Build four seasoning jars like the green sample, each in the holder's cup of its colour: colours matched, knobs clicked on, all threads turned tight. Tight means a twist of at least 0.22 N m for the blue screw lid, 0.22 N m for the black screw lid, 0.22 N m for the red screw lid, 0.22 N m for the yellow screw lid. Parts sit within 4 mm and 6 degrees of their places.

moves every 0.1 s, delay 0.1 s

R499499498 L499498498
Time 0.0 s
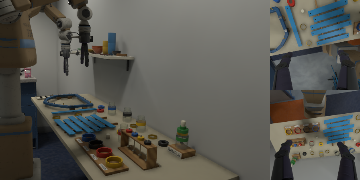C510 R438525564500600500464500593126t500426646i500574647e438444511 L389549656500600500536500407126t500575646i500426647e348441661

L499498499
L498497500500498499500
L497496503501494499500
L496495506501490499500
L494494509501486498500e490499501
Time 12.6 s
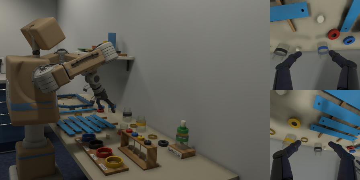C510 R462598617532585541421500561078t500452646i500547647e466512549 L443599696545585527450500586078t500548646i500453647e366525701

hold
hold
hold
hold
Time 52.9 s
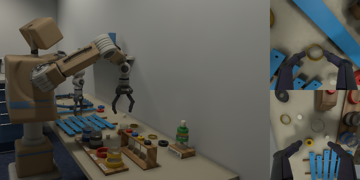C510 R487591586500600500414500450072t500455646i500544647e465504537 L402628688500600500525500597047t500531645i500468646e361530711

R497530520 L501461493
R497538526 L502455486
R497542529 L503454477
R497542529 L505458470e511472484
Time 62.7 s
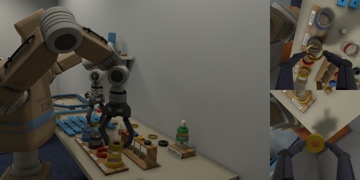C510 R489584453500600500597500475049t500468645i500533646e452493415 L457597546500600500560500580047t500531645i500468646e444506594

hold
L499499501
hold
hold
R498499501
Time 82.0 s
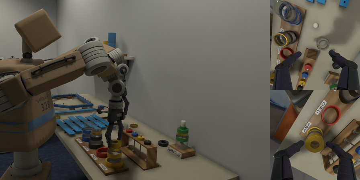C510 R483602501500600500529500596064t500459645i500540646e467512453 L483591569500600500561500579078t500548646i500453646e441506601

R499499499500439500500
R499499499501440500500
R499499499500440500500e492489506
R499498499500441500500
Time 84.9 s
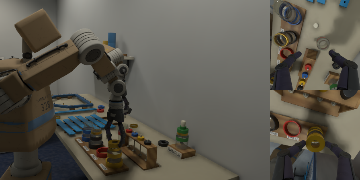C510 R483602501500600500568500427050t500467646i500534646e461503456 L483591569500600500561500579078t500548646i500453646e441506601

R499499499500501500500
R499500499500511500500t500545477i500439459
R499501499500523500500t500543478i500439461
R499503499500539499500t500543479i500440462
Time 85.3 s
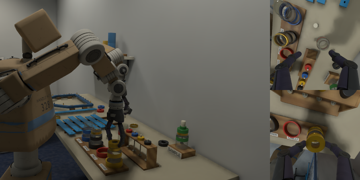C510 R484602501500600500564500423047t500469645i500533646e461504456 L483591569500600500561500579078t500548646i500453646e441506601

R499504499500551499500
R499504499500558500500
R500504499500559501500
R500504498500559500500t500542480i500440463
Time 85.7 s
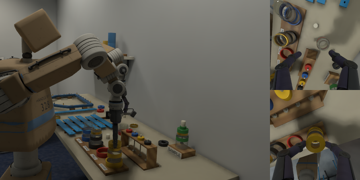C510 R484602502500600500501500400047t500469645i500533646e464508455 L483591569500600500561500579078t500548646i500453646e441506601

R499503498500560500500
R499503498500559500500e507513497
R500504498500558500500
R499504498500559499500
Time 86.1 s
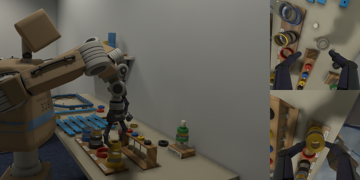C510 R484603501500600500424500435047t500469645i500533646e467513453 L483591569500600500561500579078t500548646i500453646e441506601

R499503498500559499500e503507499
R499503498500559500500e500502501
R499503498500560500500e501503501
R499503498500560500500e501503501
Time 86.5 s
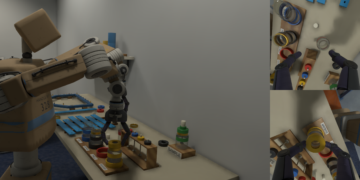C510 R484603501500600500401500514047t500469645i500533646e468515452 L483591569500600500561500579078t500548646i500453646e441506601

R499504498500558500500e501503501
R498503498499559500500e500501501
R498503498499560500500
R498504498499559500500e501504501
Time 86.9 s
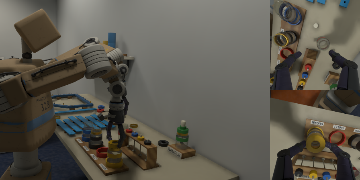C510 R484603501500600500446500584047t500469645i500533646e468515452 L483591569500600500561500579078t500548646i500453646e441506601

R498503498500558499500e500501501
R498503498499559499500e501503501
R498504498500560500500e501503502
R498503499500558500500e501504502
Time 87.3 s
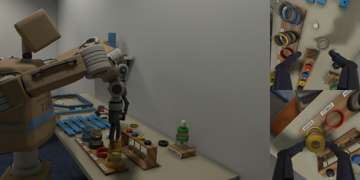C510 R484603501500600500529500596047t500469645i500533646e468515452 L483591569500600500561500579078t500548646i500453646e441506601

R498503499499555500500
R499503498499535501500
R499503498
R499503498500502500500
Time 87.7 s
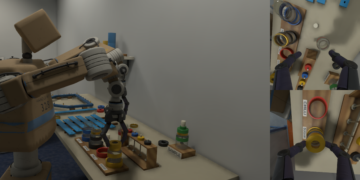C510 R484603501500600500585500553047t500469645i500533646e469517452 L483591569500600500561500579078t500548646i500453646e441506601

R498503498500500500500
hold
hold
R499500498t500533487i500451476
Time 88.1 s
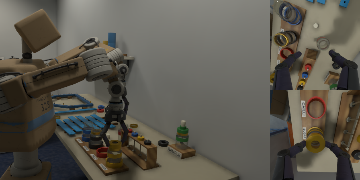C510 R483603501500600500586500551047t500469645i500533646e469517451 L483591569500600500561500579078t500548646i500453646e441506601

R499498498500499500500t500512497i500481496
R498497498500493500500t500499500i500501500
R498497499500484500500t500497500i500503500
R499498500500468500500t500496500i500504500
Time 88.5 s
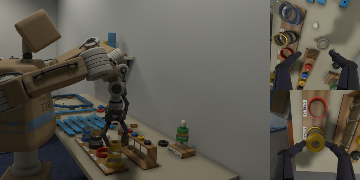C510 R483603501500600500583500556051t500467645i500535646e469517451 L483591569500600500561500579078t500548646i500453646e441506601

R499499500500452500500t500493500i500505500e495490506
R499499500500444500500t500493501
R499498500500442500500i500502500
R499499499500443500500t500499500
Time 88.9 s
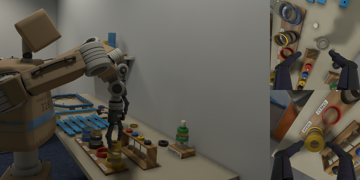C510 R484602501500600500528500596063t500459646i500540646e467513452 L483591569500600500561500579078t500548646i500453646e441506601

R499499499500442500500t500501500e493489506
R498499499500443500500
R498498499500444500500
R499499499500442500500
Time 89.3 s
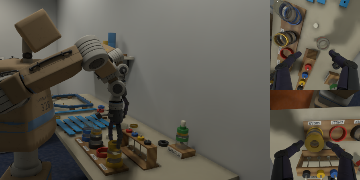C510 R483602501500600500446500584063t500460646i500540646e464508454 L483591569500600500561500579078t500548646i500453646e441506601

R499499499500443500500e492491507
R499499499500443500500
R499498499500443500500e496496504
R499498499501443500500e501501501
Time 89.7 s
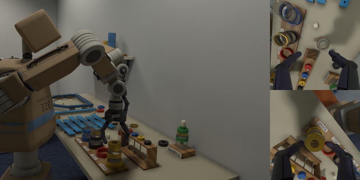C510 R483603501500600499401500515063t500460646i500540646e461504456 L483591569500600500561500579078t500548646i500453646e441506601

R499499499501444500500e501501500
R499499499500444500500e501502501
R499499499500443500500
R499499499500443500500e500501502
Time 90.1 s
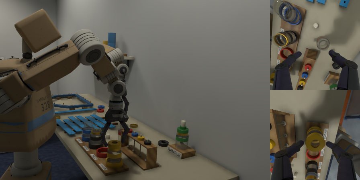C510 R484602501500600500422500437063t500460646i500540646e461504456 L483591569500600500561500579078t500548646i500453646e441506601

R499499499500443500500e501502500
R499499499500443500500e502503499
R499499498500447500500
R499499499500467500500
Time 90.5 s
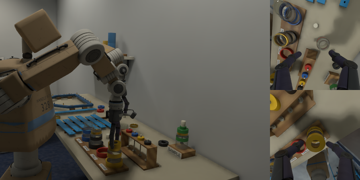C510 R484602501500600499495499400063t500460646i500540646e461504457 L483591569500600500561500579078t500548646i500453646e441506601

R498498499501488500500
hold
R499499499500500500500
hold
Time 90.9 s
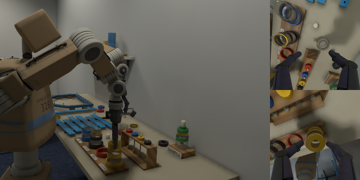C510 R483602501500600500514500401063t500460646i500540646e460502457 L483591569500600500561500579078t500548646i500453646e441506601

hold
Rt500506500i500494500
Rt500504500
Rt500520496i500471493
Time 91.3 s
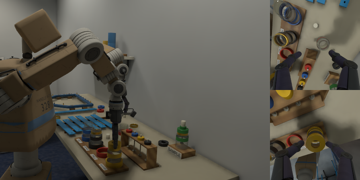C510 R484602501500600500514500401061t500461646i500539646e460503457 L483591569500600500561500579078t500548646i500453646e441506601

Rt500505500i500500501
Rt500507499i500490499
Rt500525492i500464487
Rt500539482i500442467
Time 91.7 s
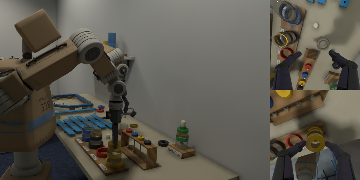C510 R484602501500600500514500401051t500467646i500535647e460503457 L483591569500600500561500579078t500548646i500453646e441506601

Rt500544477i500439459
R499499499500502500500t500545477i500438459
R499500499500511500500
R499502499500523500500t500543478
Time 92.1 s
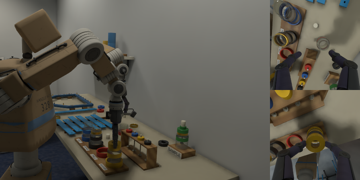C510 R484603501500600499512500401047t500469645i500533646e460503457 L483591569500600500561500579078t500548646i500453646e441506601

R499503499500538500500t500543479i500439461
R499504499500550500500
R499505499500557500500
R499506499500558500500
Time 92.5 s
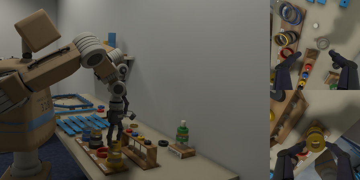C510 R484603501500600500454500411047t500469645i500533646e463506456 L483591569500600500561500579078t500548646i500453646e441506601

R499506499500558500500
R499507498500557500500
R499508498500558500500
R499509499500557500500
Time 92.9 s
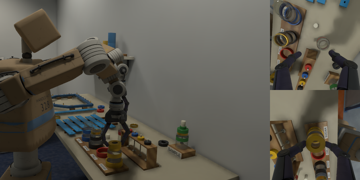C510 R484603501500600500403500476047t500469645i500533646e466511453 L483591568500600500561500579078t500548646i500453646e441506601

R498510499499558500500e507517500
R498510498499558500500e506515501
R498510499500557500500e504511501
R498510499500558500500t500544478e502507502
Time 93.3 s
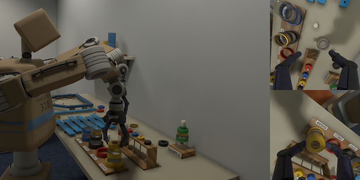C510 R484603501500600500412500547047t500469644i500533645e469516452 L483591568500600500561500579078t500548646i500453646e441506601

R498510498500558500500e502507502
R498509498500557500500e502506502
R498509498500558501500e502506502
R498509498500556501500i500438460e501504502
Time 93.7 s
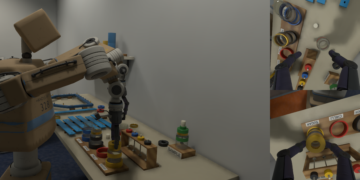C510 R484604501501600500485500599047t500469644i500533645e469516452 L483591569500600500561500579078t500548646i500453646e441506600

R499509497499543500500e502507502
R499509497499527500500e503509502
R499509497499516501500e503508501
R499509497500509500500e502506502
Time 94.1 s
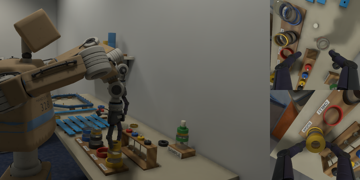C510 R484604501500600500536500593047t500469644i500533645e469516452 L483591569500600500561500579078t500548646i500453646e441506600

R499509497500506500500
hold
hold
R499503498t500535485i500449475 L506508507
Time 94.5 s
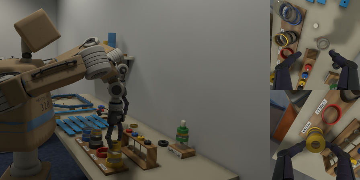C510 R484604501500600501541499591047t500469644i500533645e469516451 L483591569500600500561500579078t500548646i500453646e441506600

R499498498t500513497i500480496 L513517515
R499498498t500499500i500500501 L515520518
R499496498500500500500t500497500i500502500 L511515514500499500500
R498488498500494500500t500495500i500504500 L505508508
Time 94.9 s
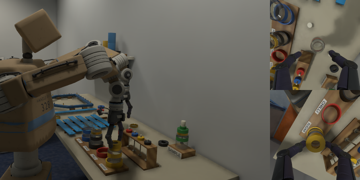C510 R484603501500600500542500591050t500468645i500535646e468515451 L488597574500600500561500579078t500548646i500453646e443510601

R498480498500486500500t500489501i500510500e493484502
R500480495500472500500e491481501
R503486492500460500500i500505500e492484499
R506488487500454500500i500501500
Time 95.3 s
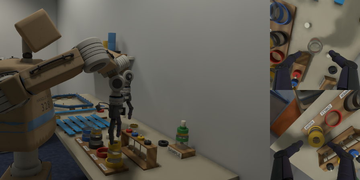C510 R484596500500600500513500599070t500457646i500544646e466510451 L489600576500600500560500580078t500548646i500453646e444512602

R508488482500453500500
R510486477500452500500
R512485472500453500500
R515483467500453500500
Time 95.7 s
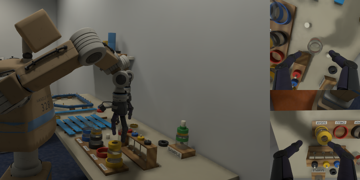C510 R489591492500600500447500585072t500456646i500544646e463503446 L489600576500600500560500580078t500548646i500453646e444512602

R518482464500453500500 L499499499
R517484466500458500500
R513488473500467500500e498496489
R507492484500481499500e501500495
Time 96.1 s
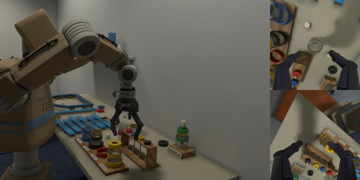C510 R496585478499600500407499536072t500456646i500544646e460497438 L489600576500600500560500580078t500548646i500453646e444512602

R501497495499493499500e501502501
hold
hold
hold
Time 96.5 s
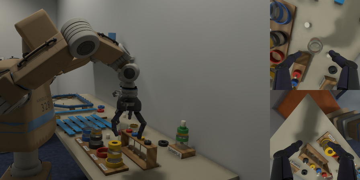C510 R498584476500600500403500525072t500456646i500544646e460497436 L489600576500600500560500580078t500548646i500453646e444512602

R499499499
L499505499
L499516499
L499523499
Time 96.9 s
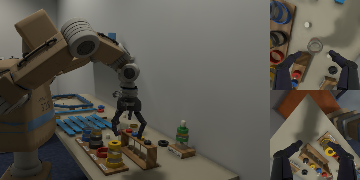C510 R498584476500600500403500526072t500456646i500544646e460497436 L490602576500600500560500580078t500548646i500453646e444512602

L499525500
L499524500
L499522500
L498516500
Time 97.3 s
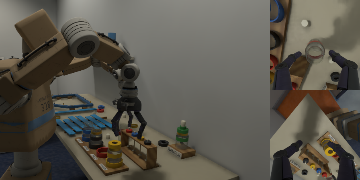C510 R498584476500600500403500526072t500456646i500544646e460497436 L490612576500600500560500580078t500548646i500453646e447519602

hold
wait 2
L499499499
Lt500493500i500507500
Lt500487500i500513500
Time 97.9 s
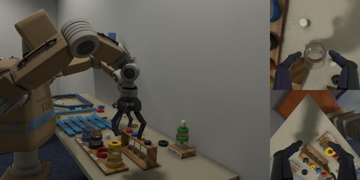C510 R498584476500600500403500526072t500456646i500544646e460497436 L490616576500600500560500580078t500548646i500453646e448522603

Li500513500
Lt500497500i500502500
Lt500492499i500513498
Lt500479495i500531492
Lt500468490i500546482
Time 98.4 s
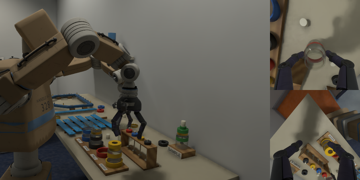C510 R498584476500600500403500526072t500456646i500544646e460497436 L490616576500600500560500580056t500537646i500464646e448522602

Lt500468489
L499495500t500465488i500547480
L498482500
L498466499
L498453497e491471494
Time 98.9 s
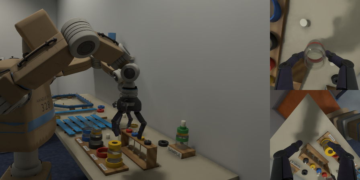C510 R498584476500600499403500526072t500456646i500544646e460497436 L490613576500600500560500580054t500535646i500465646e447520603

L497448494
L494447489
L492450482
L488457473e491473478
